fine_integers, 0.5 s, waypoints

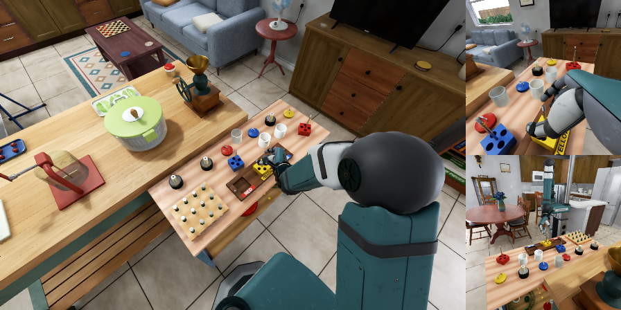R 360 480 124, -15 69 -71, 98 17 -5, 30, tips 15 15 124, 15 76 125, 6 44 74. Base. Head 50 57. Camera -15 226 805, 35 42 -84, 77 -64 0
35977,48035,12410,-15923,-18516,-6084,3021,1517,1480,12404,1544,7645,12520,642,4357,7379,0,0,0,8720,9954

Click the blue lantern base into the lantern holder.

30388,56082,14867,-13876,-21276,-4843,831,1603,3237,12159,1684,5543,12124,644,4362,7316,5,0,-3,8713,9953
